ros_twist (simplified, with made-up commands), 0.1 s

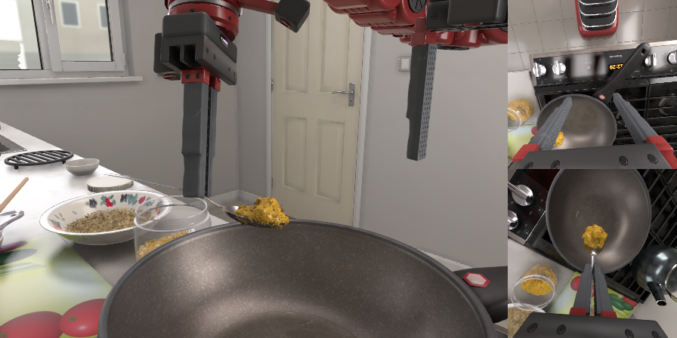R 741 -274 1077, 22 18 -96, 82 49 29, 5. L 585 -105 1107, 0 0 -100, 0 100 0, 80. Camera 925 -1 1176, -65 -71 -26, -73 68 -1

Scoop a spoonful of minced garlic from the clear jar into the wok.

right_twist: {linear: {x: 0.032, y: 0.065, z: 0.000}, angular: {x: -0.09, y: -0.60, z: 0.39}}
right_gripper: {position: 0.000}
left_twist: {linear: {x: 0.000, y: -0.001, z: 0.000}, angular: {x: 0.00, y: 0.00, z: 0.00}}
left_gripper: {position: 0.080}
